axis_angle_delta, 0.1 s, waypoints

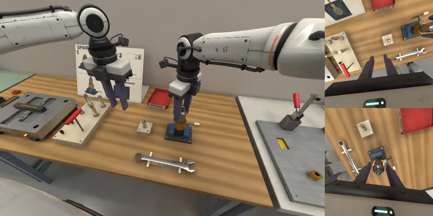R 516 82 128, 0 0 -100, 95 -32 0, 56. L 429 301 187, 0 0 -100, 2 -100 0, 36. Camera 148 29 499, 69 25 -68, 35 -94 0

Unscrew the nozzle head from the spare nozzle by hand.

right position: 0.0 0.0 0.0; rotation: 0.45 0.31 0.84 0.6; gripper: 1.6
left position: 0.0 0.0 0.0
